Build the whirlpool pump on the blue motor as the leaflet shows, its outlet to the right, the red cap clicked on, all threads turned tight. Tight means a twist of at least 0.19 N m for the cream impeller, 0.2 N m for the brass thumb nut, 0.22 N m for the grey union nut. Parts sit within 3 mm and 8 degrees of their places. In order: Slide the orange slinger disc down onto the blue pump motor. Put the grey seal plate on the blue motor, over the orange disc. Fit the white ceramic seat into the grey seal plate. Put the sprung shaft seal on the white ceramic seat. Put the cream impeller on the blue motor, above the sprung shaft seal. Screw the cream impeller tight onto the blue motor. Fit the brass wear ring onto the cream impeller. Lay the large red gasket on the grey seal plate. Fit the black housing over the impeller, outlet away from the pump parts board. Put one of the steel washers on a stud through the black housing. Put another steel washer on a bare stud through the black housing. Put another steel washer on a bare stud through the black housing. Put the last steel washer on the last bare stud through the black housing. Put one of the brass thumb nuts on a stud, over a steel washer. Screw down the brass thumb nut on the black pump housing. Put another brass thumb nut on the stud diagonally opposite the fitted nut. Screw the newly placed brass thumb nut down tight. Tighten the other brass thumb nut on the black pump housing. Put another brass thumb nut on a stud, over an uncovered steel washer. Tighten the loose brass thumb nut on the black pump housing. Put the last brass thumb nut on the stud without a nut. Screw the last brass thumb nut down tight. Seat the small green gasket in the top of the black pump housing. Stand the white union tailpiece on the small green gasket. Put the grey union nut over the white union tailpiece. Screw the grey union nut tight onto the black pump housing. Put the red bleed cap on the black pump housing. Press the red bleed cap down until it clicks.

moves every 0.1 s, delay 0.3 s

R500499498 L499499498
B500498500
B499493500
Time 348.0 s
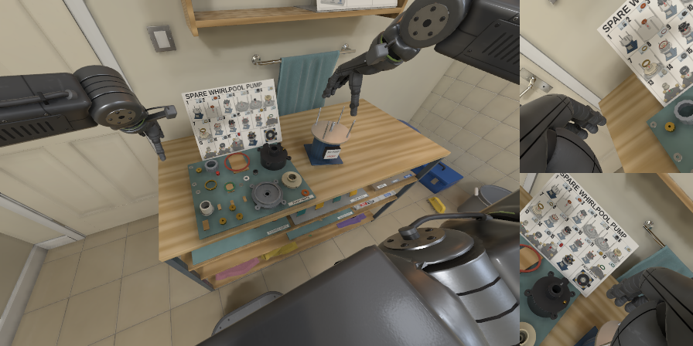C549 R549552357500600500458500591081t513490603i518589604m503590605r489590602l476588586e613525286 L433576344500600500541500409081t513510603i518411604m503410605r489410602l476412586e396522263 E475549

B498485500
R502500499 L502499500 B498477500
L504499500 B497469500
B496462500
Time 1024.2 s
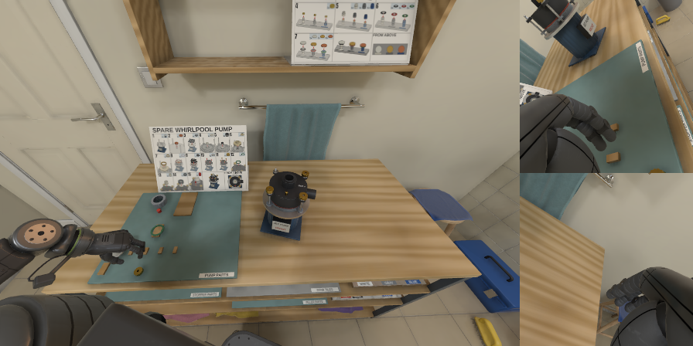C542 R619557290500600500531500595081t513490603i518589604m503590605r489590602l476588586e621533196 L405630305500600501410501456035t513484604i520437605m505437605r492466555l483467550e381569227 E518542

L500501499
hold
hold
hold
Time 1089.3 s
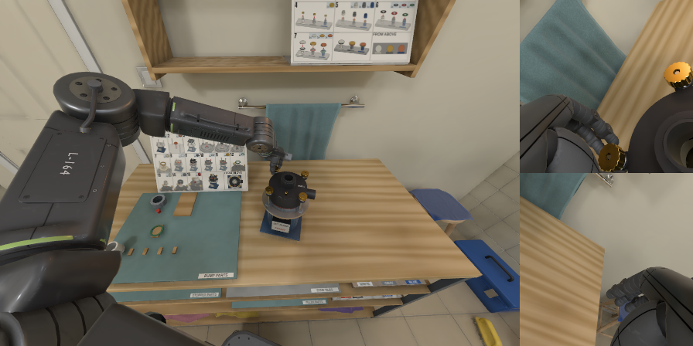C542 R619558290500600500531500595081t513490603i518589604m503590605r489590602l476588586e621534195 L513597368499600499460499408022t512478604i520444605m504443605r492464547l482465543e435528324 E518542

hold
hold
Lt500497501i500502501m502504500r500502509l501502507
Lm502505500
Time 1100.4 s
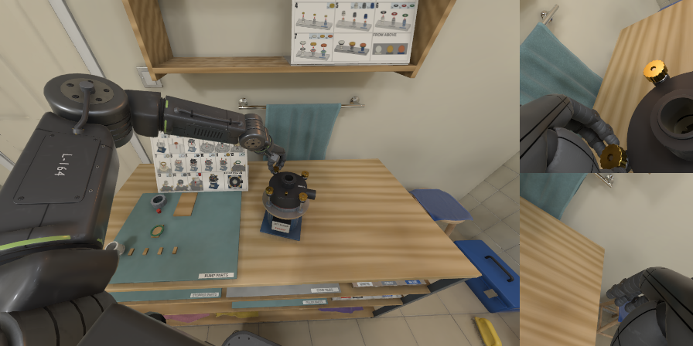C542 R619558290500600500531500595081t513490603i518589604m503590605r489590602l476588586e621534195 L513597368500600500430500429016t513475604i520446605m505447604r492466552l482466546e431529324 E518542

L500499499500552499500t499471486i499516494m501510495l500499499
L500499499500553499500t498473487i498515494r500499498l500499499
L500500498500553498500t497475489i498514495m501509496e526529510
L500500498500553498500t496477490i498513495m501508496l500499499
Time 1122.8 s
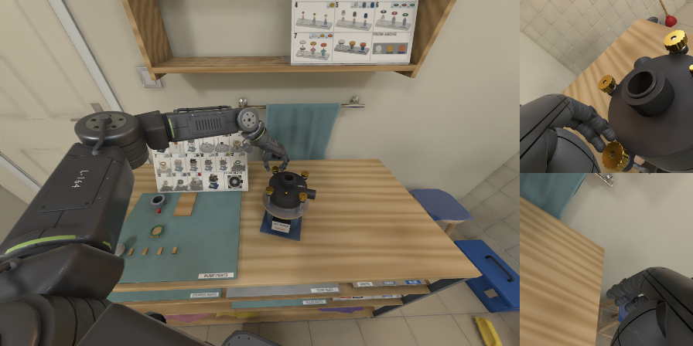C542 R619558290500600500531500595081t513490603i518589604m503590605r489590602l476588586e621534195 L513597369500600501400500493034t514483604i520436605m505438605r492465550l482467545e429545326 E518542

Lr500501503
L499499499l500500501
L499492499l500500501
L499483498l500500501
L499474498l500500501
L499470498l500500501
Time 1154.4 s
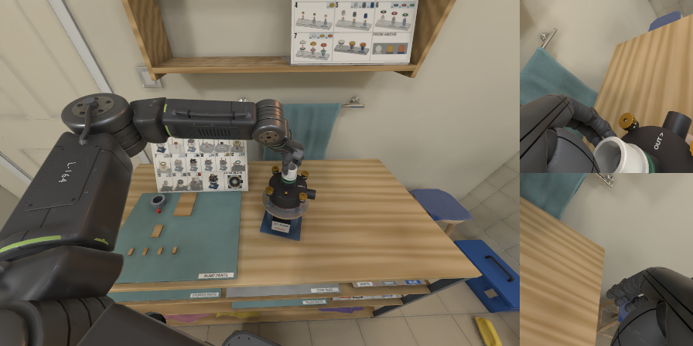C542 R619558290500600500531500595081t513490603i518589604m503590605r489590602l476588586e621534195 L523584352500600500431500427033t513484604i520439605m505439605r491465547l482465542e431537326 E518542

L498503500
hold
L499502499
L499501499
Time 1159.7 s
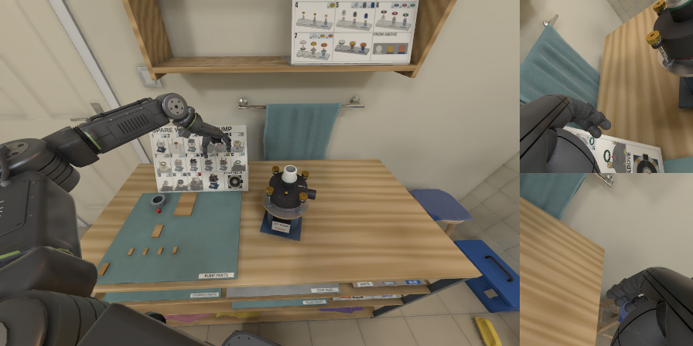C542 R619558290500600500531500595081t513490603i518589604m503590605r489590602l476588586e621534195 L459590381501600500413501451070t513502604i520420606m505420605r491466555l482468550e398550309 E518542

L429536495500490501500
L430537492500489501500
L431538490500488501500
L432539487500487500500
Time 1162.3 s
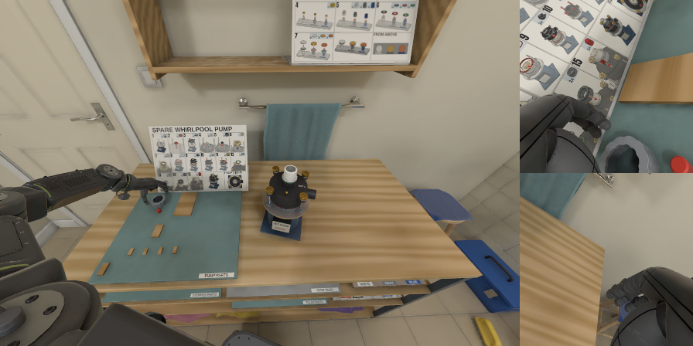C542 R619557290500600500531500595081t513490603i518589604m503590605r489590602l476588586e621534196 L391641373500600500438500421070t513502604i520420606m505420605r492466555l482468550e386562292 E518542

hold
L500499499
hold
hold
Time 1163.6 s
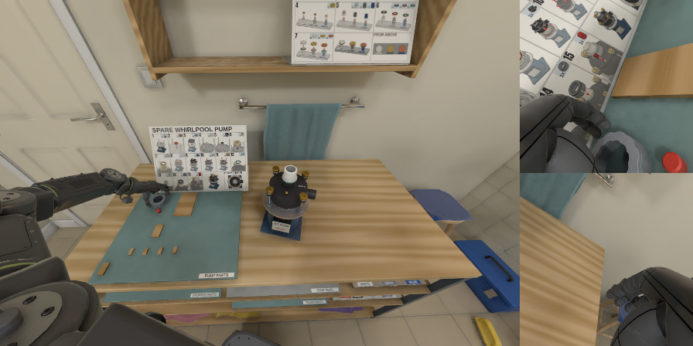C542 R619557290500600500531500595081t513490603i518589604m503590605r489590602l476588586e621534196 L391644373500600501438501421070t513502604i520420606m505420605r491466555l482468550e387563294 E518542

Lt500495500i500504500m500505500
Lt500495500i500504500m500505500
Lt500495500i500504500m500505500
Lt500495500i500504500m500505500
Lt500501500i500504500m500500501
Lt500501500i500504500m500499500
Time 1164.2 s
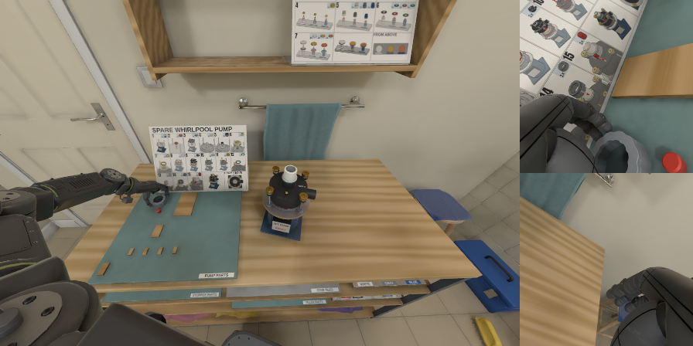C542 R619557290500600500531500595081t513490603i518589604m503590605r489590602l476588586e621534196 L391644373500600501438501421059t513496604i520424606m505425605r491466555l482468550e387563294 E518542

Li500504500
Lt500494500i499500500m500503499
Lt500487500i499502500m500506499r500500498l500499499
Lt501482499i499505500m500508499l501500498
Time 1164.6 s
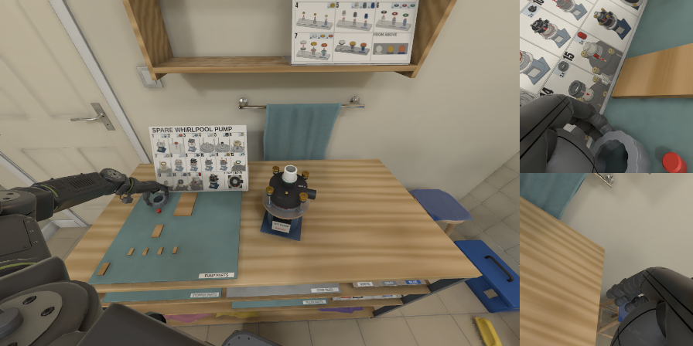C542 R619557290500600500531500595081t513490603i518589604m503590605r489590602l476588586e621534196 L391644373500600501438500421056t513496604i520428606m505426606r491466555l482468550e387563294 E518542

Li500507500r500500497
Li500508500m500509499l501500498
Lr500500498l501500498
Li499508499r500500498
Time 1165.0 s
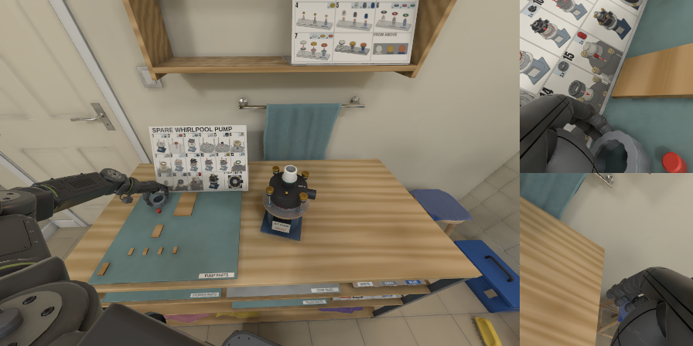C542 R619557290500600500531500595081t513490603i518589604m503590605r489590602l476588586e621534196 L391644373500600500438500421053t513493605i520428606m505427605r492466554l482467549e387563294 E518542

Lr500500498l500500498
hold
Lt500484499r500500498l500500498
L502492500
L505479502
L513465507i500507500r500499498l500499499
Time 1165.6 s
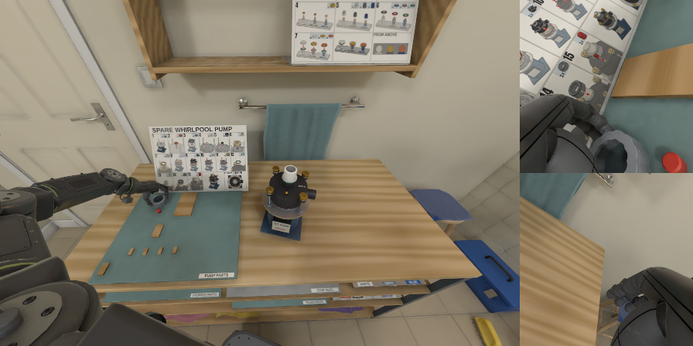C542 R619557290500600500531500595081t513490603i518589604m503590605r489590602l476588586e621534196 L391644373500600500438500421052t513493605i520429605m505428605r492466550l482467545e387563294 E518542

L525454515
L537450521500499500500
L545448525500498500500
L551449526
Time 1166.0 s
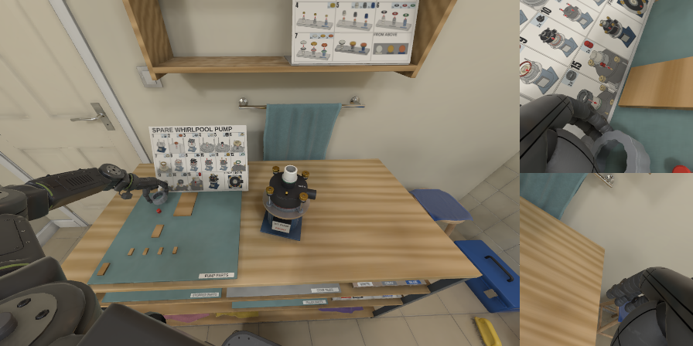C542 R619557290500600500531500595081t513490603i518589604m503590605r489590602l476588586e622534196 L394638374500600500438500421052t512493605i520429605m505428605r492466548l482467544e386561292 E518542

L554450525500498500500
L557451523500498500500
L558452521501498499500
L560454518501498499500
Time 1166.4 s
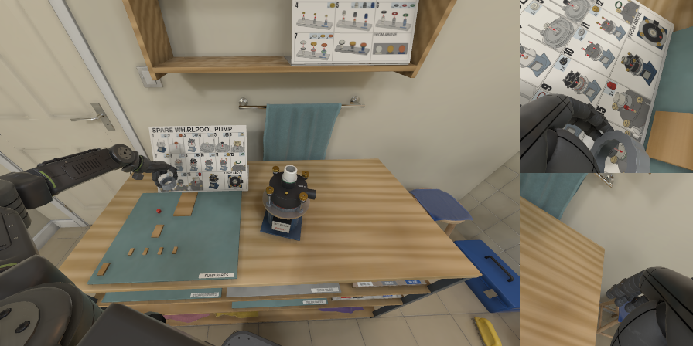C542 R619557290500600500531500595081t513490603i518589604m503590605r489590602l476588586e621534196 L407623382500600500439500421052t513493605i520429605m505428605r492465548l482466544e386558294 E518542

Re500500499 L562455516501498499500e518486523
L564456513500498500500
L565458510500498500500
L566460505500497500500
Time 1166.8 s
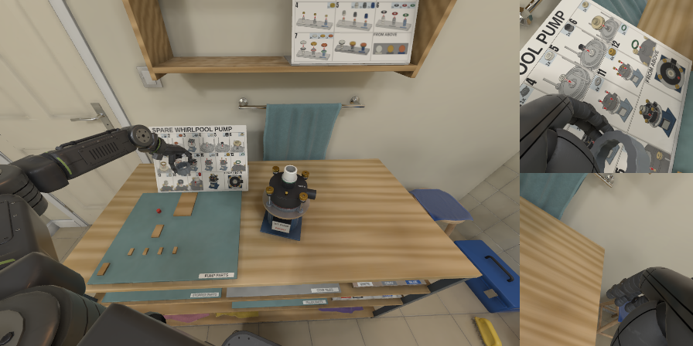C542 R619557290500600500531500595081t513490603i518589604m503590605r489590602l476588586e621534196 L425609389500600500441501419052t513493605i520429605m505428605r492465548l482466544e390555299 E518542

L567461502
L568463498501498500500
L569464494501498500500e528481523
L570467489501498500500t502484499r500499499l500499499e528479520
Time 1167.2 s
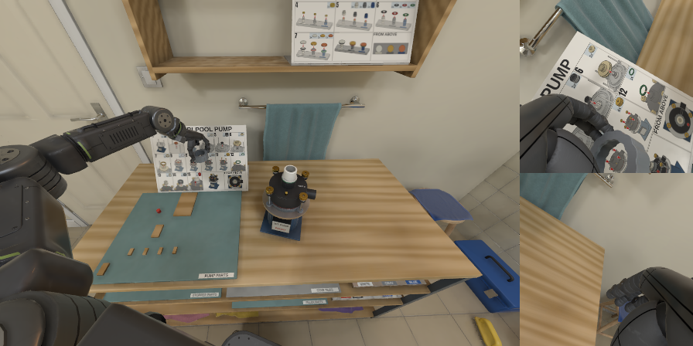C542 R619557290500600500531500595081t513490603i518589604m503590605r489590602l476588586e621534195 L445596392500600500443500418052t513493605i520429605m505428605r492465548l482466544e396551306 E518542

L569468485500497500500
L569470480
L568472476500498499500
L567475471500498499500
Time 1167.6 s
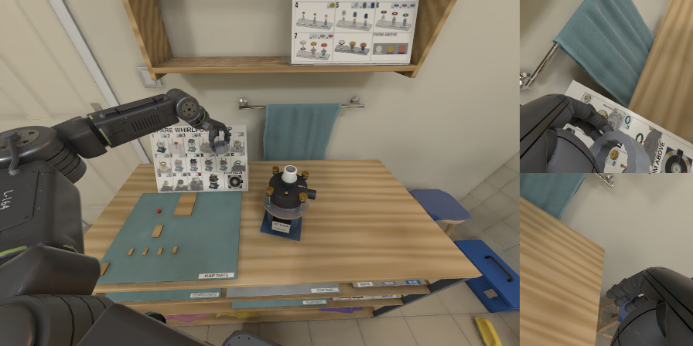C542 R619558290500600500531500595081t513490603i518589604m503590605r489590602l476588586e621534195 L466586390500600501445501416052t513493605i520429605m505428605r492465547l482466543e403545313 E518542

L566477467500498499500
L564479462500497500500e533479512
L563481458e535478511
L560485454500497500500t500484499r499499500e535478509
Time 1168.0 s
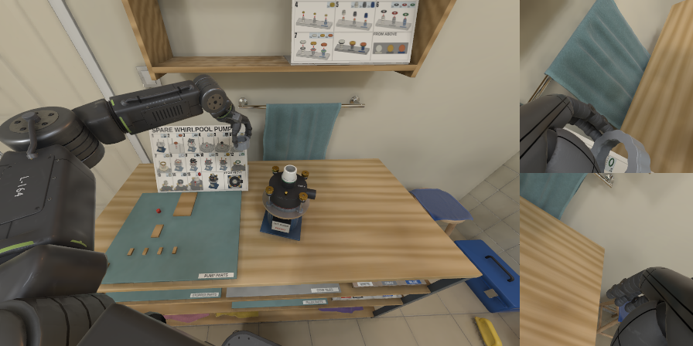C542 R619557290500600500531500595081t513490603i518589604m503590605r489590602l476588586e621534195 L487578383500600500447500415052t514493605i520429605m505428605r492464547l482465543e412539318 E518542

L557487450
L552490449500498499500
L546493451500498499500e534482504
L537499458e530480501
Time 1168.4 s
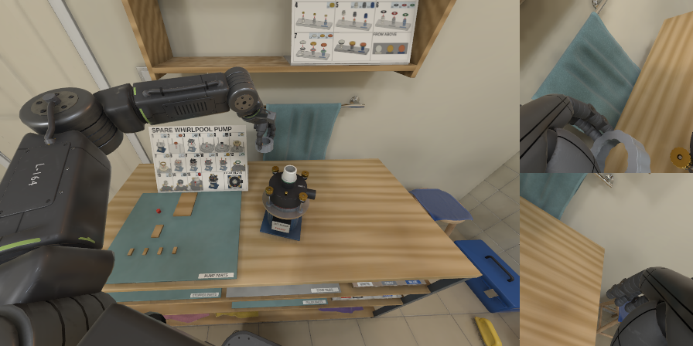C542 R619558290500600500531500595081t513490603i518589604m503590605r489590602l476588586e621534195 L506572371500600501450500413052t514493605i520429605m505428605r492464547l482465543e422533322 E518542

L526508467500499500500e524483500
L516512478500499500500
hold
L502505495
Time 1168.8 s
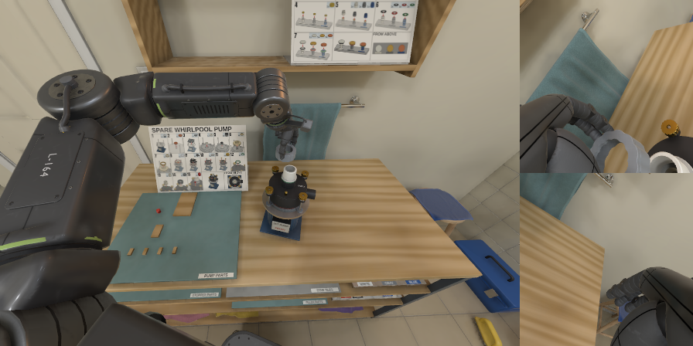C542 R619557290500600500531500595081t513490603i518589604m503590605r489590602l476588586e621534195 L520570357500600501452501412052t513493605i520429605m505428605r491464547l482465543e432528323 E518542

hold
hold
Lt499484498
hold
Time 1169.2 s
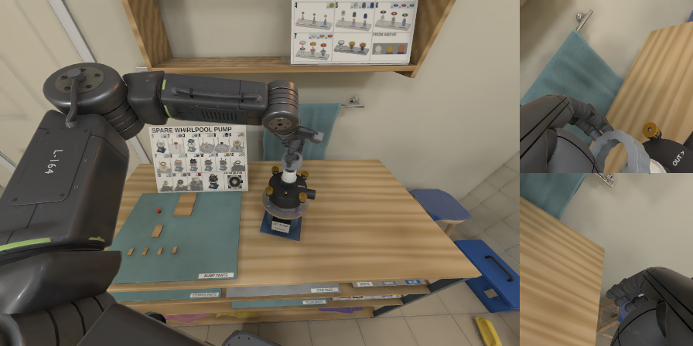C542 R619558290500600500531500595081t513490603i518589604m503590605r489590602l476588586e621534195 L524574353500600501452501412052t513493605i520429605m505428605r491464547l482465543e436525323 E518542

hold
hold
L497500499
hold
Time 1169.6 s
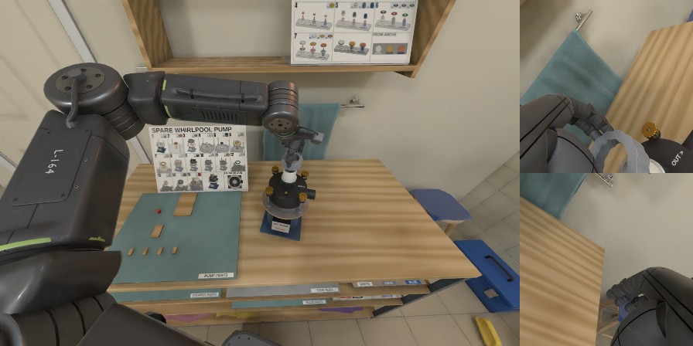C542 R619558290500600500531500595081t513490603i518589604m503590605r489590602l476588586e621534195 L524574353500600501452501412052t512493604i520429605m505428605r491464547l482465543e436525323 E518542

L497500499
hold
hold
hold
L498501499t502484499m499508499
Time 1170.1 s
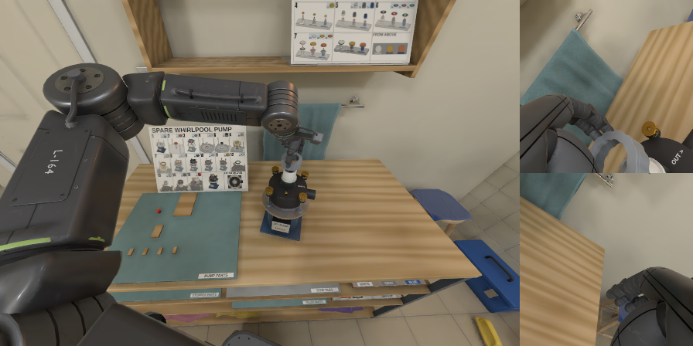C542 R619558290500600500531500595081t513490603i518589604m503590605r489590602l476588586e621534195 L523574352500600501452501412052t512493604i520429605m505428605r491464547l482465543e436526323 E518542

L498503499
L499505499499500500500
L499506499
L499506499
L499507498
L498506498500499501500
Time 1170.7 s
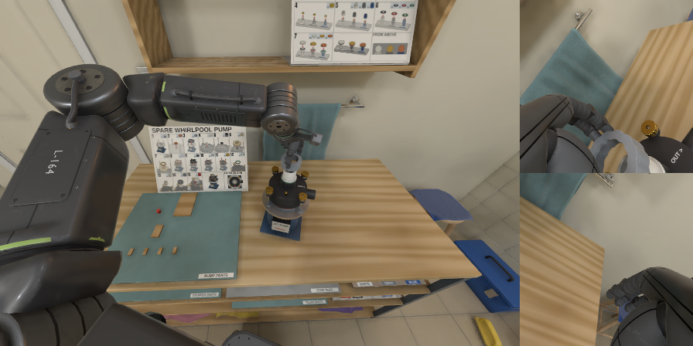C542 R619558290500600500531500595081t513490603i518589604m503590605r489590602l476588586e621534195 L523575352500600501452501412052t513493605i520429605m505428605r491464547l482465543e436526323 E518542

L498505499
hold
L499502500500500500500
L499502499
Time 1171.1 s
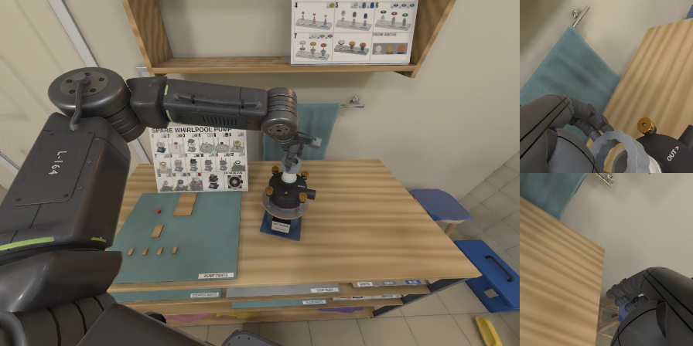C542 R619558290500600500531500595081t513490603i518589604m503590605r489590602l476588586e621534195 L523577352500600500452500412052t513493605i520429605m505428605r491464547l482465543e436527324 E518542

L499502499
L498502499t500484499
L498502499
L498503499
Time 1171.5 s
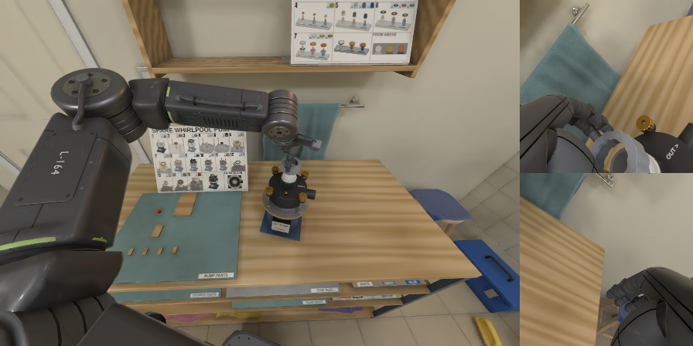C542 R619558290500600500531500595081t513490603i518589604m503590605r489590602l476588586e621534195 L523578352499600500453500412052t513493605i520429605m505428605r491464547l482465543e436527324 E518542

L499504499
L499506499
L499507499
L499507499
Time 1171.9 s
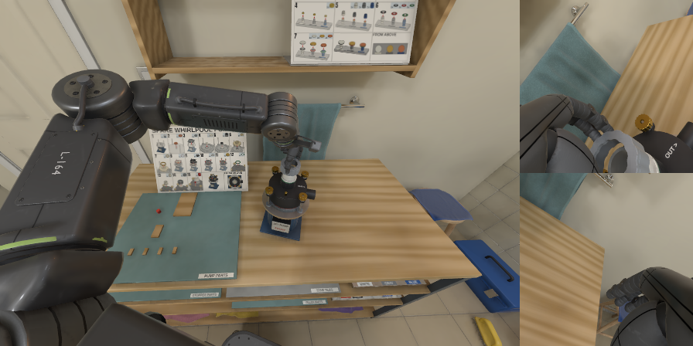C542 R619558290500600500531500595081t513490603i518589604m503590605r489590602l476588586e621534195 L523579352499600500453500412052t513493605i520429605m505428605r491464547l482465543e436528324 E518542

L499507499
L499507499
L499507499
L498507499
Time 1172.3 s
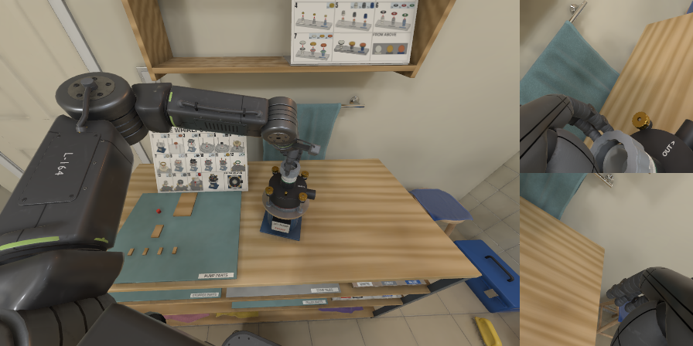C542 R619558290500600500531500595081t513490603i518589604m503590605r489590602l476588586e621534195 L523581352499600500453499412052t513493605i520429605m505428605r491464547l482465543e436529325 E518542

L498507499
L498507500
L499507500t499484499
L499507500
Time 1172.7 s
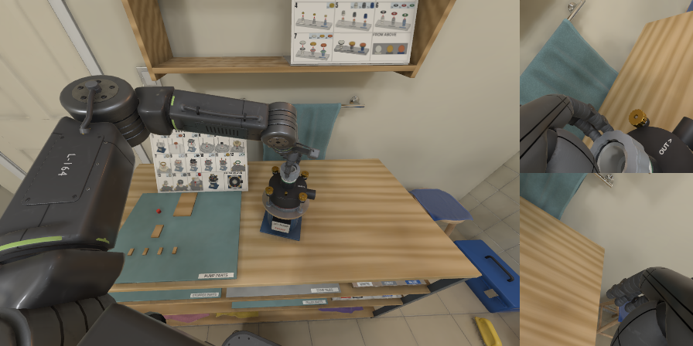C542 R619558290500600500531500595081t513490603i518589604m503590605r489590602l476588586e621534195 L523583352499600500453500412052t513493605i520429605m505428605r491464547l482465543e437530325 E518542

L499507499
L498507499
L498507499
L498506499e501500500
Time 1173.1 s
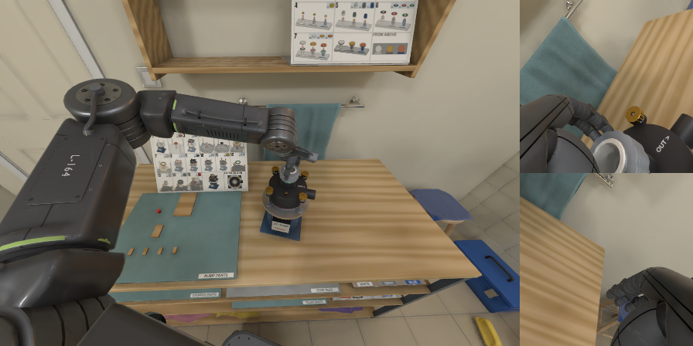C542 R619558290500600500531500595081t513490603i518589604m503590605r489590602l476588586e621534195 L523586352500600500453499412052t512493605i520429605m505428605r491464547l482465543e437531325 E518542

hold
L499503499
L499502499
Lt501484499m501508499
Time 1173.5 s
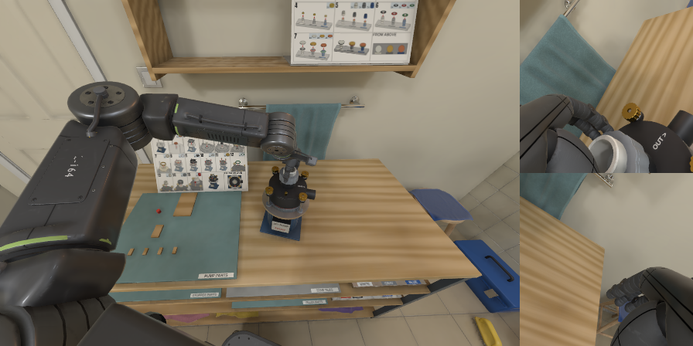C542 R619558290500600500531500595081t513490603i518589604m503590605r489590602l476588586e621534195 L523588352499600500453499412052t512493605i520429605m505428605r491464547l482465543e437532326 E518542

hold
hold
hold
hold
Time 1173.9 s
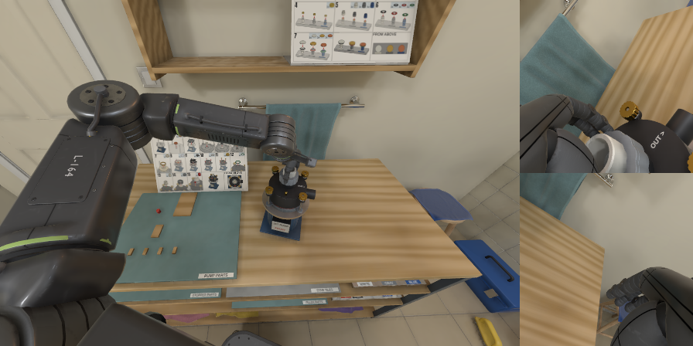C542 R619558290500600500531500595081t513490603i518589604m503590605r489590602l476588586e621534195 L523589352500600500453500412052t512493605i520429605m505428605r491464547l482465543e437532326 E518542

hold
Lt502485499
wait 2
L499499499500512499500
L498499499500525499500
L498499498500543499500
L497499498500556499500
L497499498500566499500
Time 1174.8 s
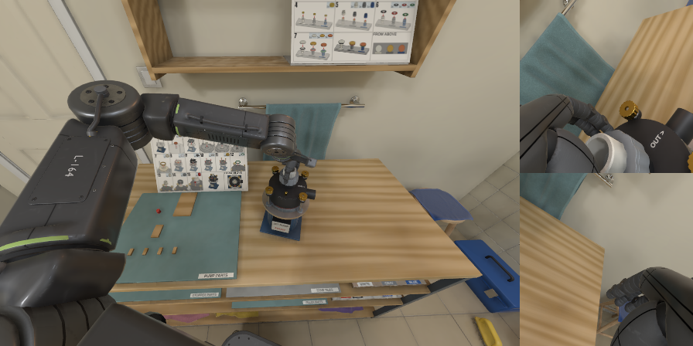C542 R619558290500600500531500595081t513490603i518589604m503590605r489590602l476588586e621534195 L523589352499600499451499413052t513493605i520429605m506428605r491464547l482465543e437532325 E518542

L497499499500570498500
L497499500500572497500
L497499500499572497500e521534510
L498499500499573497500e536527511
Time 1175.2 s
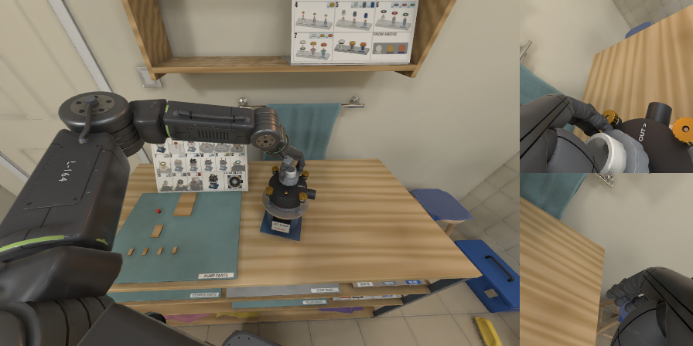C542 R619558290500600500531500595081t513490603i518589604m503590605r489590602l476588586e621534195 L523589352498600499415497448052t513492605i520429605m505427605r491464547l482465543e430537325 E518542

L498499499498570497500e547511510
L499499499498553497500
L499498498
hold
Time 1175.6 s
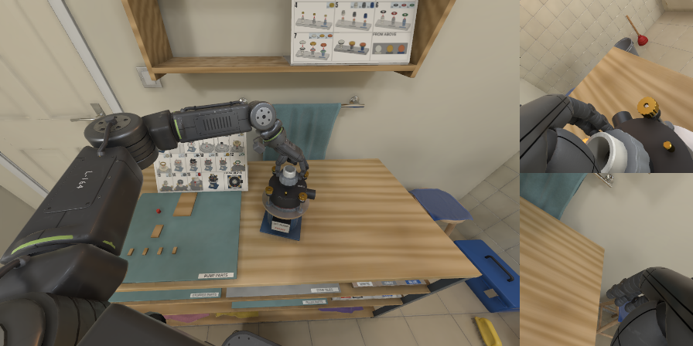C542 R619558290500600500531500595081t513490603i518589604m503590605r489590602l476588586e621534195 L522589352498600500402498520052t514492605i521428605m505427605r491464547l482465543e434547328 E518542

hold
Lt498485499m500508499
hold
Lt499488499i499506500m500506499
